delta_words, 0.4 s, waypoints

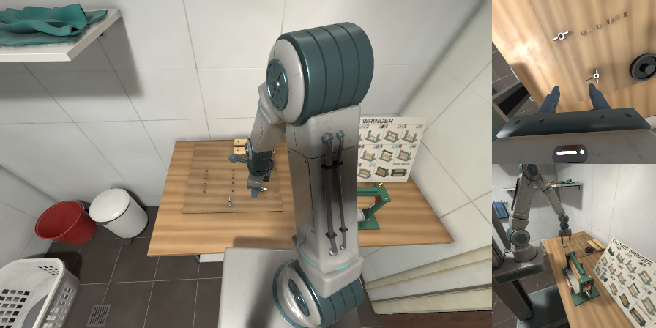R 40 649 395, 0 100 0, 25 0 97, 56. Base. Camera 1567, 0 78 62, 100 0 0

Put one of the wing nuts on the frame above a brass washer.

R left 110 down 62 away 1 ccw 19 B500500500
